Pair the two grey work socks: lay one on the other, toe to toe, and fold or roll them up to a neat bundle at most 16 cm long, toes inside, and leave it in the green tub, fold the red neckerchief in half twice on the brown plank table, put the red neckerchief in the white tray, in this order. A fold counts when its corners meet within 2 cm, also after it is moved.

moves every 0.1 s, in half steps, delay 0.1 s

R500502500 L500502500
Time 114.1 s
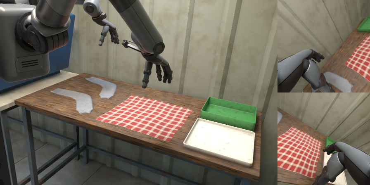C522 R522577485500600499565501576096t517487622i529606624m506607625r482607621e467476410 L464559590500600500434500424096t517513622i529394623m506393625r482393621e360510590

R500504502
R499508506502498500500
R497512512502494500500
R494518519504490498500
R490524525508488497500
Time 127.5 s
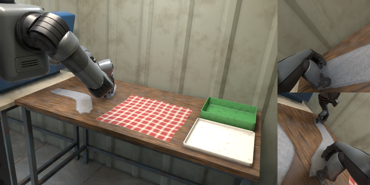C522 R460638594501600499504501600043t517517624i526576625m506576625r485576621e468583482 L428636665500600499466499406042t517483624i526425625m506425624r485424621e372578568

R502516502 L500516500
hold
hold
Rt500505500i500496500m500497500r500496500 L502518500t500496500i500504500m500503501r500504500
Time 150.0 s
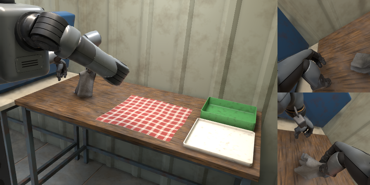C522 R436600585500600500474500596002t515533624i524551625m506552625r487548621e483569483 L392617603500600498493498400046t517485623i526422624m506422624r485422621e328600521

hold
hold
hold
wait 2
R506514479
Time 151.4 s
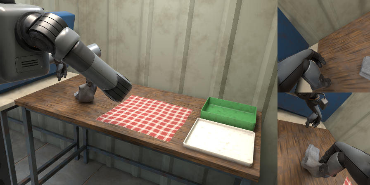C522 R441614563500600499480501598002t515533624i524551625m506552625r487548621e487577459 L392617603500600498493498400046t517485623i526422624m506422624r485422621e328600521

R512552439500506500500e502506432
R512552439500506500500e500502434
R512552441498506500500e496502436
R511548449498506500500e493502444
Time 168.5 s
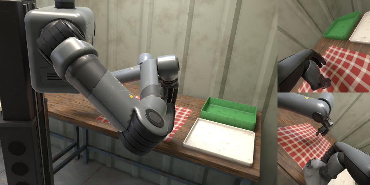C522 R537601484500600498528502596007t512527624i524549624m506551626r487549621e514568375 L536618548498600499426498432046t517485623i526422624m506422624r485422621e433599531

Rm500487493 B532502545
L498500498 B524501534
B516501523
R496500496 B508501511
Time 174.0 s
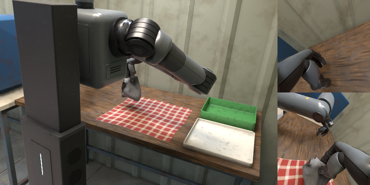C522 R495601556501600499445502583007t515527624i524549625m506550626r487547620e565568469 L446617597500600498505498400046t517485623i526422624m506422624r485422621e393600508

R528498497500512500500
R556496495500526500500
R582494492500538500500
R600492491500546500500
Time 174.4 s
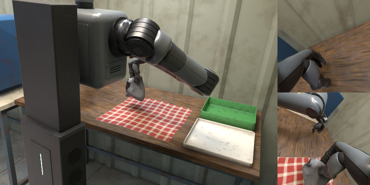C522 R503600556501600499456502590007t515527624i524549625m506550626r487547620e566568465 L446617597500600498505498400046t517485623i526422624m506422624r485422621e393600508

R608490490500550500500
R608490490500552500500
R608490490500552500500
R608492490502550500500
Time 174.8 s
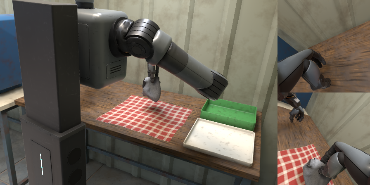C522 R526597554500600499492501600007t513527624i524549625m506551626r487547620e570566453 L446617597500600498505498400046t517485623i526422624m506422624r485422621e393600508

R604494492502550500500
R602498492500548498500
R600500493500546498500
R598502493500548500500
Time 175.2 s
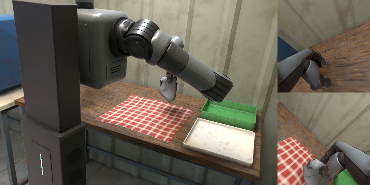C522 R549596552500600499529501596007t512527624i524549624m506551626r487548620e571564444 L446617597500600498505498400046t517485623i526422624m506422624r485422621e393600508

R598502493500548500500e505488491
R600502491500548500500
R600502491500546498500
R600502493500546498500
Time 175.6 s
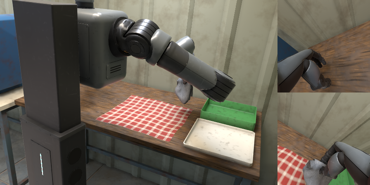C522 R570596550499600500560501580006t511527624i524549624m506551626r487548620e571563442 L446617597500600498505498400046t517485623i526422624m506422624r485422621e393599508

R598502493500548500500
R598502493500548500500
R598502493500546498500
R600502493500546498500
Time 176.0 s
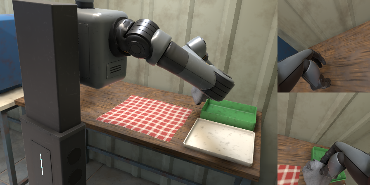C522 R592596549499600500584501554006t510527624i524548624m506551626r487548621e571563444 L446617597500600498505498400046t517485623i526422624m506422624r485422621e393599508

R598502493500548500500e505490534
R596508493500546500500e505488536
R580530494500538498500
R560556496500528498500
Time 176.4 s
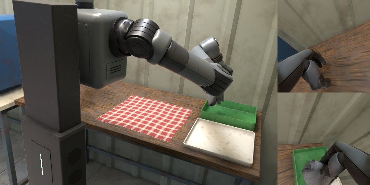C522 R613597547499600500597501523006t509527624i524548624m506551626r487549621e572562451 L446617597500600498505498400046t517485623i526422624m506422624r485422621e393600508

R536574499500516498500
R522582500
R530580503
R547572506
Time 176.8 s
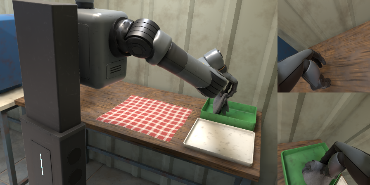C522 R621612547500600499599500513006t509527624i524548624m506551626r487549621e570565456 L446617597500600498505498400046t517485623i526422624m506422624r485422621e393600508

R559562510
R563556510
R563548510502500500500
R557546509
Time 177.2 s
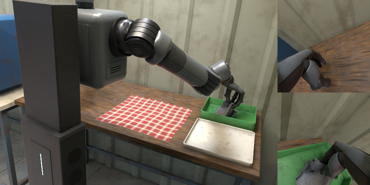C522 R634625548500600499599500513006t509527624i524547624m506551626r487549621e567566464 L446617597500600498505498400046t517485623i526422624m506422624r485422621e393600508

R547538508
R535530507t511537487i499483491r500496498
R520516504t510529491i499492496m500494495r500502499
Rt509511498i501508501m500509500r499510500
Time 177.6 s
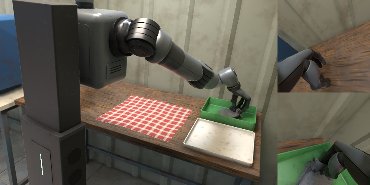C522 R643632550499600500599501513006t508527624i524547624m506551626r487550621e564565476 L446617597500600498505498400046t517485623i526422624m506422624r485422621e393600508

Rt508498500i502517501m500519501r499514500
Rt507495500i502518500m500514499r498517500
Rt505493500i502516498m500511497
Rt503495500i501508499m500503498r499506500
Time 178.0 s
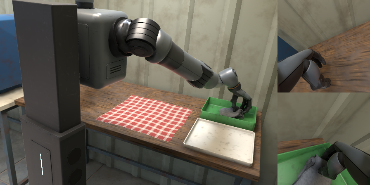C522 R643632550500600500599500513025t516526623i525566625m506568626r486567621e563564477 L446617597500600498505498400046t517485623i526422624m506422624r485422621e393600508

Ri500501500m500500499r500501500
Rr500499500
Rt499506499i500500501m500501500r500497500
R498504502t499514498i500497499m500499500 L498502498
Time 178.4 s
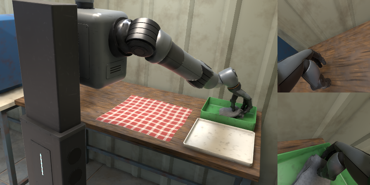C522 R643632550500600500599500513030t518523623i526570625m506570624r485569621e563564477 L446617597500600498505498400046t517485623i526422624m506422624r485422621e393600508

Rt500520495i500494498m500497499
Rt501516496i499493498m500496499r500499500
Rt501507498i500497499r500498500
Rt500499501i500500501m500499500
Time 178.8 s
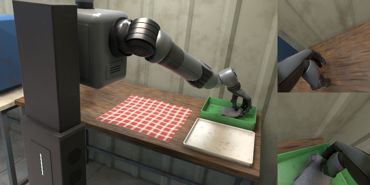C522 R643632550500600500599500513011t518539620i525566623m506568623r486567621e563564477 L446617597500600498505498400046t517485623i526422624m506422624r485422621e393599507

Rt500497502i500501501r500498500
Rt500496502m500500501r500498500
Rt500496501m500499501r500498500
Rr500498500
Rt499497501r500498500
Ri500501500
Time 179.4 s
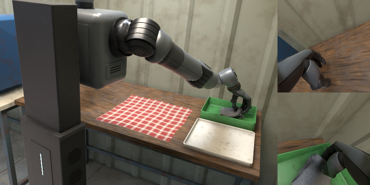C522 R643632550500600500599500513017t517533623i525567624m506567625r486563621e563564477 L446617597500600498505498400046t517485623i526422624m506422624r485422621e393599507

hold
Rt500499500
hold
Rt500498500
R500500500
R500478500t500496501i500501500m500501500r500502500
R498450498t500492501i500503500m500504500r499507500
R489426495t500490500i500504500m500506500r499510500e532482453
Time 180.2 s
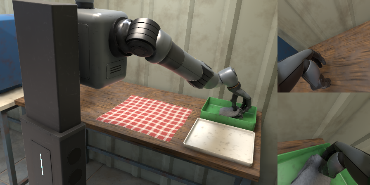C522 R643630550500600500599500513020t517531623i525568624m506567625r486563621e564564476 L446617597500600498505498400046t517485623i526422624m506422624r485422621e393600507

R479414490t500492500e533480443
R458422476i500502500e527490429
R434440464e520500416
R417460454e512504413
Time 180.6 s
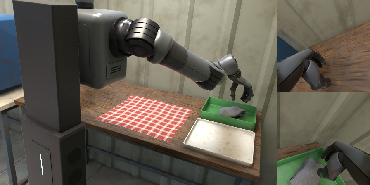C522 R638614548500600500599500513035t517522623i526572624m506573625r485573621e570562463 L446617597500600498505498400046t517485623i526422624m506422624r485422621e393600507

R409476448e504506415
R407484449
R409488450
R426490459
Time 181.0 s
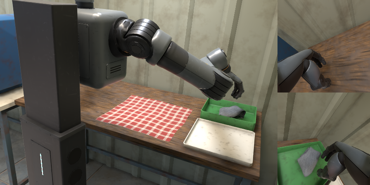C522 R619607537500600501599500513035t517521623i526573624m506573625r485573621e571563445 L446617597500600498505498400046t517485623i526422624m506422624r485422621e393599507

R445496471
R470500485
R489502495
hold
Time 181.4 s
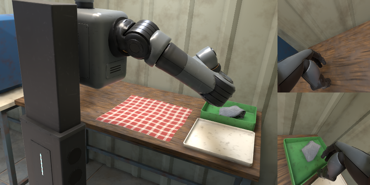C522 R607605530500600501599500513035t517521623i526573624m506573625r485573621e570565437 L446617597500600498505498400046t517485623i526422624m506422624r485422621e393599507

hold
hold
B492500502
B478500506
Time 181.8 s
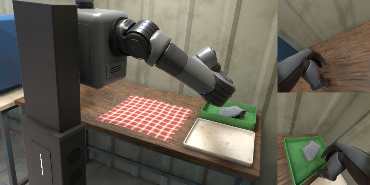C522 R607605530499600500599500513035t517521623i526573624m506573625r485573621e570564437 L446617597500600498505498400046t517485623i526422624m506422624r485422621e393599507

B462500511
B451499515
L493496493 B447499516
R498500496500500498500 B449499514
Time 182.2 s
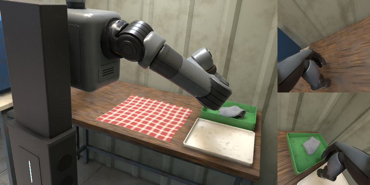C522 R598605523499600500599501515035t517521623i526573624m506573625r485573621e563565428 L435618585500600498507498400046t517485623i526422624m506422624r485422621e384599494

B458499510
B471500507
hold
R503506508
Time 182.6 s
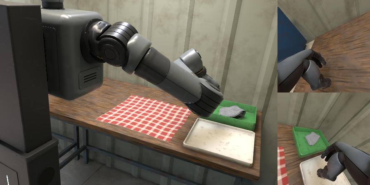C522 R585604511500600500598500519035t517521623i526573624m506573625r485573621e554565416 L420617568500600499511499401046t517485623i526422624m506422624r485422621e373599476

hold
hold
hold
hold
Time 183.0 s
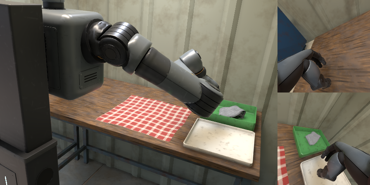C522 R585605513500600499598500519035t517521623i526573624m506573625r485573621e554565416 L421618569500600498511498401046t517485623i526422624m506422624r485422621e373599476

hold
hold
hold
hold
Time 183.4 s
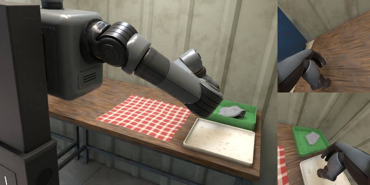C522 R585605512500600500598500519035t517521623i526573624m506573625r485573621e554565416 L421617569500600498511498401046t517485623i526422624m506422624r485422621e373599476

R481508488500490500500 L526502496500506500500t500497500i500502500m500502500r500502500
R462516477500478500500 L555504491500514500500t500495500i500504500m500505500r500505500
R445524469500466500500 L584506480500520500500i500504500
R434528462500458500500 L604508470500524500500i500501500m500500501
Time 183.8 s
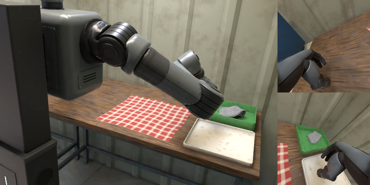C522 R581606509500600500597500526035t517521623i526573624m506573625r485573621e553564412 L426618568500600498506498400042t517482623i526424624m506424624r485424621e374600478

R430532460500454500500 L606508454500526500500t501488498i500506499m500502499
R431534466500454502500e494470434 L600510436500528500500t500499500i500501500m500501500e520504502
R437534474498454502500e495468448 L589514421500528498500t501491498i500506499m500505499e509502489
R442536477498454500500e496470456 L578518410500526498500t500505502i500499501m500500501e504502478
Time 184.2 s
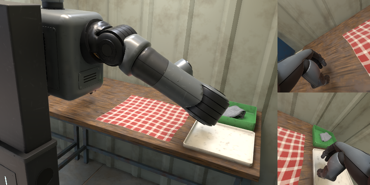C522 R567612501500600500583500556035t517521623i526573624m506573625r485573621e551560397 L449619558499600498487498401030t517474622i526428624m506427624r485427621e380601480

R439540474500454500500 L563520400500526498500t500505501e493500469
R434544464500454502500 L548522393500528498500i500497501
R425546453500456502500 L528526397498528498500
R423548449500460500500 L516530410498524500500
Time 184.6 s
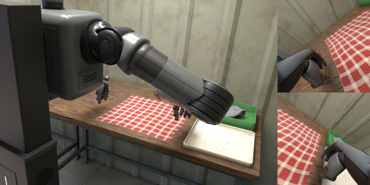C522 R553621495500600499559501581035t517521623i526573624m506573625r485573621e550555387 L463623537499600499467499406035t517479623i526428625m506427625r485427621e379601473

R442546459498474500500 L506530437500514500500
R468542477498490502500 L503530464500506500500
R487528491500498502500 L502520484498502500500
hold
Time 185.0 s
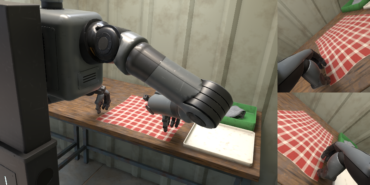C522 R541629486500600498541502591035t517521623i526573624m506573625r485573621e546554380 L465628523499600499456499410036t517480623i526427625m506427625r485427621e373599467

R500502500500500500500
L498502502
hold
hold
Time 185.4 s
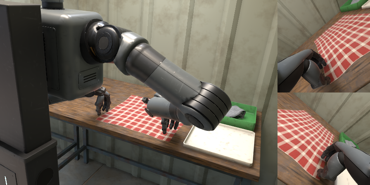C522 R540631486499600499541501591035t517521623i526573624m506573625r485573621e545554380 L465629522499600498456498410036t517480623i526427625m506427625r485427621e373599467

hold
L500504502
hold
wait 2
R500512500 L502510500
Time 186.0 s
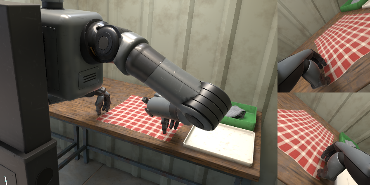C522 R540631486499600499541501591035t517521623i526573624m506573625r485573621e545554380 L465629522499600498456498410036t517480623i526427625m506427625r485427621e373599467

R498526500 L506524501
R498534498 L506532503500502500500
R500534498500502500500 L502530502
R500526500 L500526500
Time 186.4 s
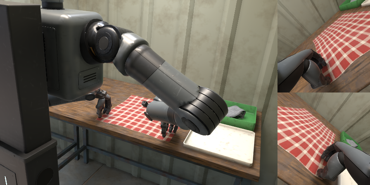C522 R540636486499600499541502591035t517521623i526573624m506573625r485573621e544558380 L466634523499600498455498411036t517480623i526427625m506427625r485427621e373599468

R500518500 L500518500
R500514500 L500514500
R500514500 L498514500
R500516500
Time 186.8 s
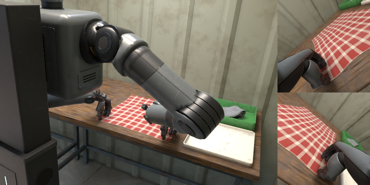C522 R540638486500600499542501591036t517521623i526573624m506573624r485573621e542560380 L466636523500600499455499411036t517480623i526428625m506427625r485427621e373599468

hold
R502514498 L500512500
R500512498498500502500 L500512498498500500500i500499500
R502512500t500505500i500496500m500496500r500495500 L500512500500500500500t500495500i500504500m500505500r500505500
R502512502 L500512502
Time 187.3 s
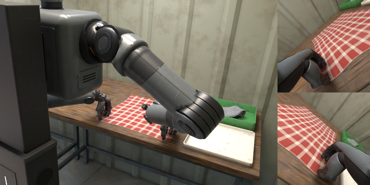C522 R540638486499600499542502591036t517521623i526573624m506573624r485573621e543560381 L466636523500600500455500411035t517480623i526428624m506427624r485427621e372599467

R502512504t500505500m500496500r500495500 L502512504i500504500m500505500r500504500
R502512504t500505500i500496500m500496500r500495500 L503512506t500495500i500505500m500505500r500504500
R505512506498500500500m500496500r500495500 L503512506m500505500r500504500
R505512506t500505500i500496500m500496500r500495500 L503512506t500495500i500504500m500505500r500504500
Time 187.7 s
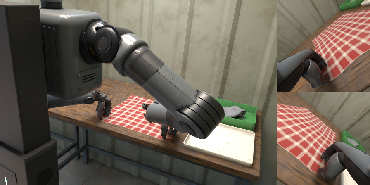C522 R540638487499600498542502591029t516523624i525568624m506568624r486567621e543561381 L467636523501600500455500411028t517477624i525432625m506433624r486432621e372599468

R505512506t501505500i500497501m500496501r500495500 L503512506t500495500i500505500m500505500r500504500
R505512506t501506500i500497501m500496501r500495500 L501512506t500494500m500505500r500504500
R505512506498502500500t501506500i500496500m500496500r500495500 L501512508t500493500i500505500m500505500r500504500
R504512504t500506500i500495500m500495500r500495500 L503514508t500492499i500505500m500505500r500504500
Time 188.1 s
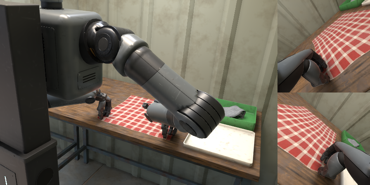C522 R541638488499600498541502591019t517527624i525563625m506562625r486560621e544561383 L467636524501600500455500411021t516476624i525437625m506439625r486438621e373599468

R504512504t500506500i500495500m500495500r500495500 L503514510t501490499i500505500m500505500r500504500
R505514506t500507499i500495500m500495500r500494500 L501512510i500505500m500505500r500505500
R505514506t500507500i500495500m500495500r501494500 L501512510t501491499i500505500m500505500r500505500
R506512503t500502500i500495500m500495500r501494500 L503512510t501492499i499505500m500505500r500505500
